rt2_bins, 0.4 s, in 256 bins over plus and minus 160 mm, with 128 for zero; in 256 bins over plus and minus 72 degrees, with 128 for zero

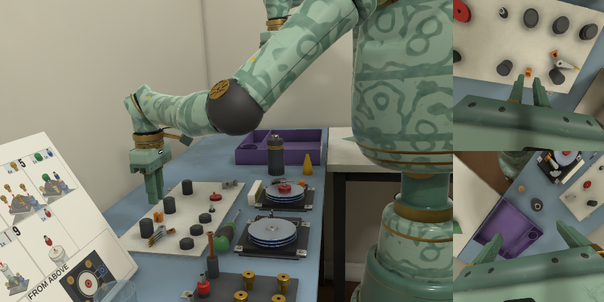R 434 -88 295, -1 3 -100, 15 99 2, 110. L 468 395 63, 0 0 -100, -39 92 0, 19. Base. Camera -216 918 380, 64 -73 -25, -76 -64 -7

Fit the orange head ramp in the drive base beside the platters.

0 128 128 128 128 128 128 0 128 129 106 128 128 128 210 128 128 128
